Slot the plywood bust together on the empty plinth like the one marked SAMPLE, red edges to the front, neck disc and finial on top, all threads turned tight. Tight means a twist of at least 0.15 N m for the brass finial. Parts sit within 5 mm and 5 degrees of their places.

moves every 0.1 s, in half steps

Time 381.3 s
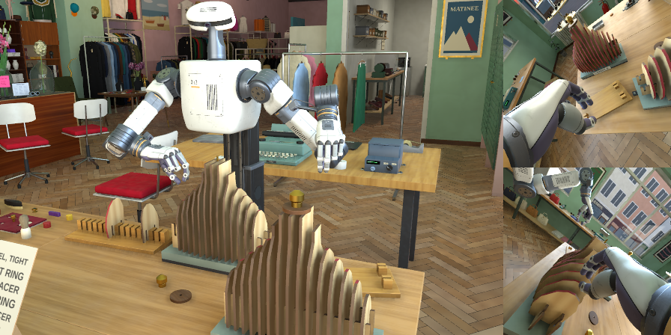C515 R443600580545588486584453471012t515533625i523560625m506560625r490540566l479539559e373592664 L550591566500600500508500600023t515472624i523434626m506434625r490460566l478461560e571599647

R506392498508500525500
R508388498510500532500
R510388497511500536500
R509390495512500538500
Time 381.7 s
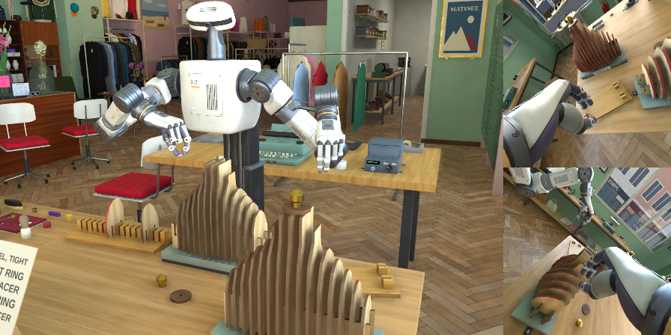C515 R444578580524597493592475469012t515533625i523560625m506560625r490540566l479539559e370574653 L550591566500600500508500600023t515472624i523434626m506434625r490460566l478461560e571599647

R510402497511500536500
R510416497510500532500
R506438498508500525500
R504460499505500517500
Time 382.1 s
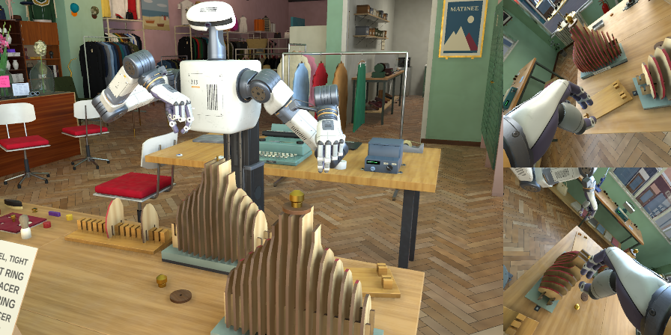C515 R444563579503600499595497468012t515533625i523560625m506560625r490540566l479539559e374553642 L550591566500600500508500600023t515472624i523434626m506434625r490460566l478461560e571599647

R502480499503500510500
hold
R498498501501500502500
hold
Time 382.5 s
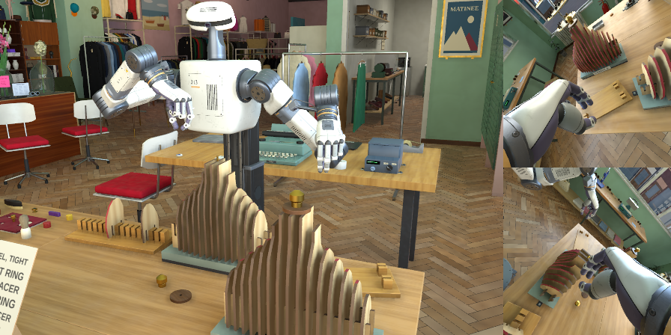C515 R444561579500600500595500468012t515533625i523560625m506560625r490540566l479539559e376550641 L550591566500600500508500600023t515472624i523434626m506434625r490460566l478461560e571599647

hold
hold
R499490498e498486501 L500490500e500490500
R499472498e498470501 L500472500e500472500
R500456500e500456500 L500456500e500456500
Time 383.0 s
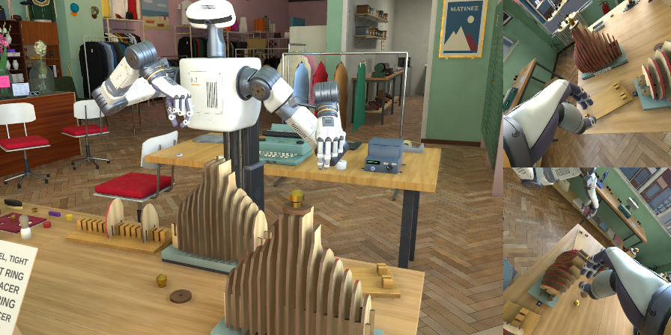C515 R444557579500600500595500468012t515533625i523560625m506560625r490540566l479539559e375547641 L550587566500600500508500600023t515472624i523434626m506434625r490460566l478461560e571596647

R501450502e500452500 L500450500e500452500
R501456502e500454500 L500456500e499454503
R500470500e500468500 L500470500e499468503
hold
